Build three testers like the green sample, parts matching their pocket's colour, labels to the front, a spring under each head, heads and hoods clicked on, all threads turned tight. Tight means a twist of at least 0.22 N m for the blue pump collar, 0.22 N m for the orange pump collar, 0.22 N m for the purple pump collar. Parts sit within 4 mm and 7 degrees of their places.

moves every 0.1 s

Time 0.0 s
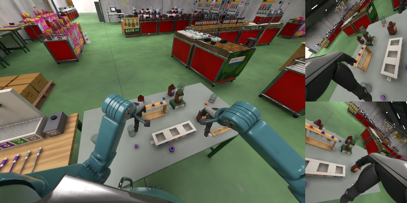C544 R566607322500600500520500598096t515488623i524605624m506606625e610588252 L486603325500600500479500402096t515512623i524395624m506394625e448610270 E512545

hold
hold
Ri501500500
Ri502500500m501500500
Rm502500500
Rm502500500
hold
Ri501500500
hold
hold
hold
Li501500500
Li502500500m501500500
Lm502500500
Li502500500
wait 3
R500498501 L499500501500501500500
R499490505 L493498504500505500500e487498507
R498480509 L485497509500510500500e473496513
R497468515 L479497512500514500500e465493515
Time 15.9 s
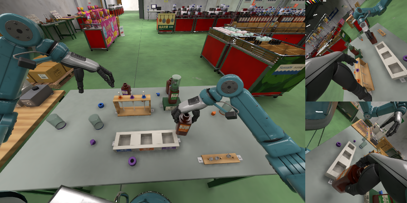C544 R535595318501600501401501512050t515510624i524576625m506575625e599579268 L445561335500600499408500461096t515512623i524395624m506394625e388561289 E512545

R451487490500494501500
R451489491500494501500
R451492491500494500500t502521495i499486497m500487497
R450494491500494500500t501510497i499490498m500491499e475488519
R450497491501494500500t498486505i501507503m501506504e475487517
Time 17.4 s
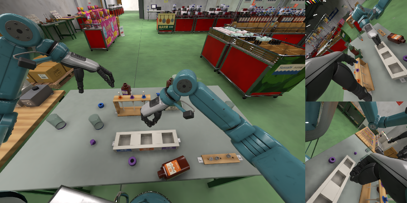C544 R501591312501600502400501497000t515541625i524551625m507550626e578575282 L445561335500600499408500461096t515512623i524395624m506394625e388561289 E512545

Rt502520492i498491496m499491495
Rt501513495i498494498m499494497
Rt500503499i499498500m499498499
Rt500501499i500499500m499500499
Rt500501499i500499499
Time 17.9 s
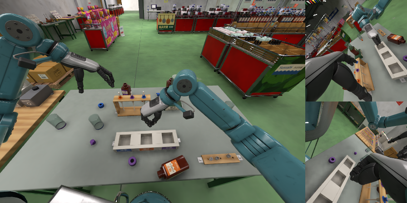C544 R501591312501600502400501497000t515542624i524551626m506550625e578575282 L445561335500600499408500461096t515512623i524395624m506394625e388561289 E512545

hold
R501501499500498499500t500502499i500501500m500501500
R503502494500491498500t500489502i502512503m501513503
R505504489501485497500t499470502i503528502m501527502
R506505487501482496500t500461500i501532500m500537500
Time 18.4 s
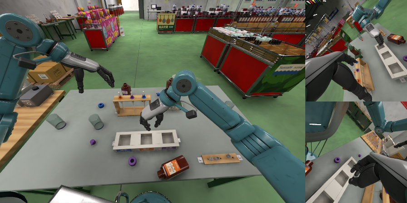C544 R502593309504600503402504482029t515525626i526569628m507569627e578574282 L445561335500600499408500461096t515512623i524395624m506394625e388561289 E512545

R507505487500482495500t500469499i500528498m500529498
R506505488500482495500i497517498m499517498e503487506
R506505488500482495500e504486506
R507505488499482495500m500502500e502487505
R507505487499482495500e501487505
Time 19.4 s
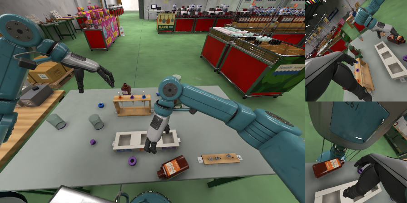C544 R510598296518598508435518426076t515501624i524592626m507592625e578562287 L445562335500600499408500461096t515512623i524395624m506394625e388561289 E512545

R506506488497482495500e494490505
R506506487497483495500e493488505
R506506488497483494500e493487505
R506506488497482494500e491485505
R506507488497482494500e490490504
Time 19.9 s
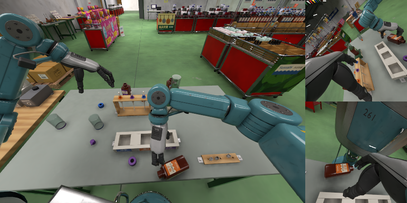C544 R514602289525596511468519407076t515501624i524592626m507592625e574555290 L445561335500600499408500461096t515512623i524395624m506394625e388561289 E512545

R507506488497483494500e489491504
R506507487496483494500e488489504
R506507488495483494500
R506508489495483494500
R506509489496483494500e487510499
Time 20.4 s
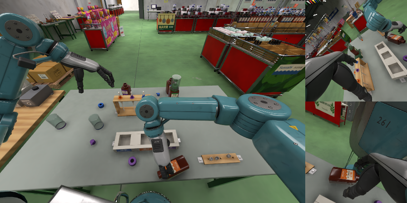C544 R518606283532594513502513401076t515501624i524592626m507592625e567552291 L445561335500600499408500461096t515512623i524395624m506394625e388561289 E512545

R506509489496483494500
R505510489495483494500
R504510490495484494500
R503511492495484494500
R502511495495486495500e486512497
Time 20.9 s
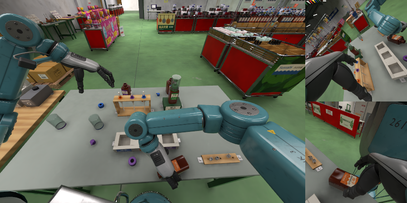C544 R520611278538591515533502406076t515501624i524592626m507592625e560557291 L445562335500600499408500461096t515512623i524395624m506394625e388561289 E512545

R501506498497493497500e492508498
Re498504499
hold
hold
R500506500
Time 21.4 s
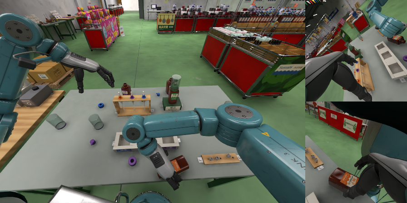C544 R520612277539591515536500407076t515501624i524592626m507592625e558559290 L445561335500600499408500461096t515512623i524395624m506394625e388561289 E512545

R500512500
R500519499501499500500e498515495
R500523499e498521493
R500523499e498519493
R500519500e498516494
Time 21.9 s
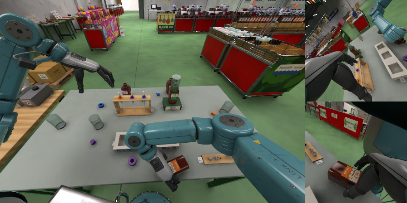C544 R520623277539591516537500407076t515501624i524592626m507592625e557567287 L445562335500600499408500461096t515512623i524395624m506394625e388561289 E512545

R500513500e498512495
R500508500e499508497
hold
hold
Rt500503500i500499500m500497500
Rt500505500i500496500m500495500
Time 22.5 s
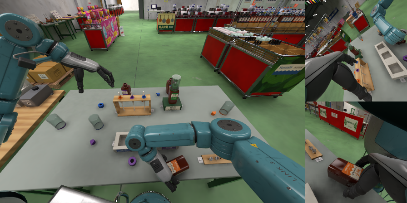C544 R520626277539591516537501407076t515501624i524592626m507592625e557570286 L445561335500600499408500461096t515512623i524395624m506394625e388561289 E512545

Rm500495500
Rt500505500i500496500m500495500
Rt500505500i500496500m500495500
Ri500496500m500495500
Rt500504500i500496500m500495500
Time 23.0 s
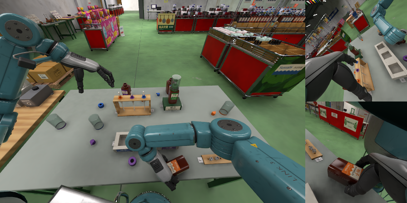C544 R520626277539591516537501407062t515508624i523586626m506584626e557570286 L445561335500600499408500461096t515512623i524395624m506394625e388561289 E512545

Rt500504500i500496500m500495500
Rt500504500i500496500m500495500
Rt500504500i500496500m500495500
Rt500499500i500495500m500500499
Ri500495500
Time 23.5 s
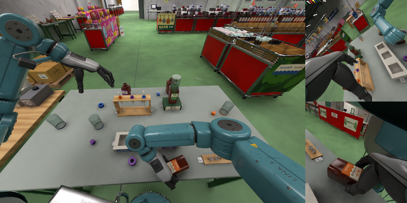C544 R520626277539591516537501407054t515510624i524579626m506579625e557570286 L445561335500600499408500461096t515512623i524395624m506394625e388561289 E512545

Rt500501500i500499500m500498500
Rt500514499i500496499m500493499
Rt501525496i499491498m500488497
Rt502531494i499487498m499486496
Ri499487498
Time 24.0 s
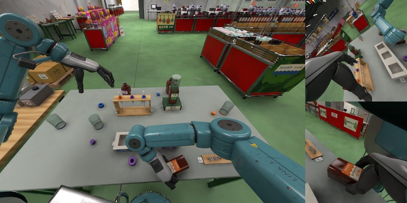C544 R520626277539591516537501407050t515513624i524578625m506578625e557570286 L445561335500600499408500461096t515512623i524395624m506394625e388561289 E512545

Rt502530494i499485498m499484496
hold
Rm500484496
hold
R500498500
R500490500
R500481500e501486506
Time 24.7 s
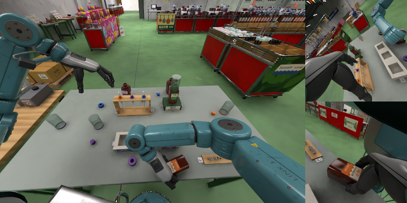C544 R520624277539591516537501407050t515512624i524578625m506577625e557570286 L445561335500600499408500461096t515512623i524395624m506394625e388561289 E512545

R500479500504504502500e506483507
R499482500509508504500
R499484501511510506500
R498485502512511507500
R497486503512512507500
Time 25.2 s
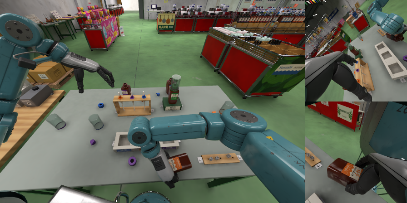C544 R520615278534590525523518404050t515512624i524578625m506577625e563563289 L445561335500600499408500461096t515512623i524395624m506394625e388561289 E512545

R496487504512512507500e513483504
R496488505512511508500e513477505
R495488506512511509500e513481503
R494489507511511509500
R494490507511511509500
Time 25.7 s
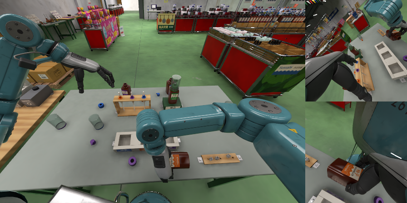C544 R517608281527588539498541409050t515512624i524578625m506577625e570554291 L445562335500600499408500461096t515512623i524395624m506394625e388561289 E512545

R494491507511511510500
R493491508511511510500
R493491509510511510500
R493492509510510511500
R493493509510510511500
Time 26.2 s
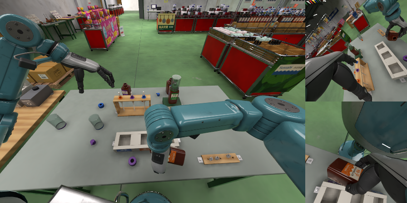C544 R513603286520583551471555422050t515512624i524578625m506577625e577552290 L445562335500600499408500461096t515512623i524395624m506394625e388561289 E512545

R492493508510510511500
R492494509510510512500
R492494509510510513500
R492495510510509513500
R492495510510509512500
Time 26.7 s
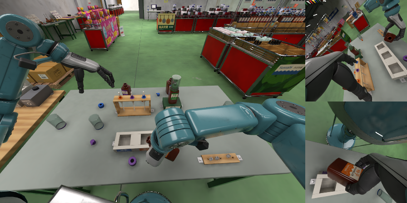C544 R508600292512576563445558440050t515512624i524578625m506577625e582554288 L445562335500600499408500461096t515512623i524395624m506394625e388561289 E512545

R492495510509509513500
R491496509509508514500
R492497510509508514500e508517493
R492497510508508514500e506519492
R492497510508508514500
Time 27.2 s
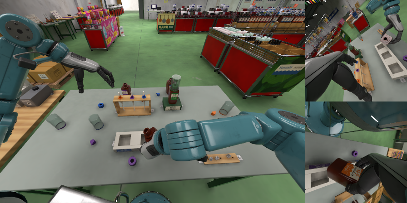C544 R503597298505567574423550460050t515512624i524578625m506577625e586560285 L445562335500600499408500461096t515512623i524395624m506394625e388561289 E512545

R491498510509508514500t503531493
R491499511508507515500
R491500511508507515500
R491501511508507515500
R491501510508506515500
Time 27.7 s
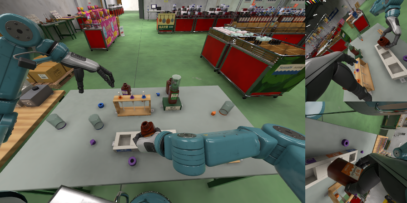C544 R498596303500558582408532477050t516513624i524578626m506578625e589571280 L445562335500600499408500461096t515512623i524395624m506394625e388561289 E512545

R491502511508506516500
R492504511507506516500
R493508508507505516500
R495510505507504514500
R498507502504502508500
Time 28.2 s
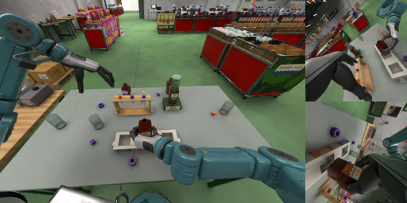C544 R494599309494544589400504491050t516513624i524578626m506578625e591586268 L445562335500600499408500461096t515512623i524395624m506394625e388561289 E512545

hold
hold
R500503501501501500500
R501506500
R500508499501501500500
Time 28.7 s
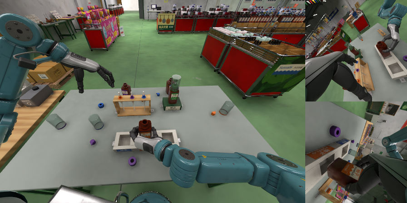C544 R494600309494542590400502492050t516513624i524578626m506578625e591588266 L445562335500600499408500461096t515512623i524395624m506394625e388561289 E512545

R500509500501502500500
R500508500t501530493
R500507500501501499500
R501507500
R500508500
